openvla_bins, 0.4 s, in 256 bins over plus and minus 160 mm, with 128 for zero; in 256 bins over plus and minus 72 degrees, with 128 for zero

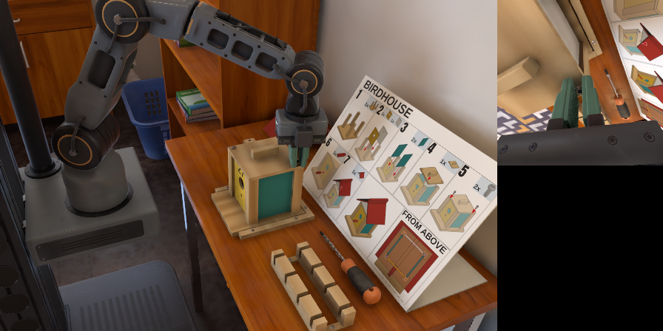R 103 -16 927, -1 81 58, 100 -3 6, 9. Base. Camera 678, 0 -82 -58

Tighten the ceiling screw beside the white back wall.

128 128 127 127 195 175 0 128 128 128
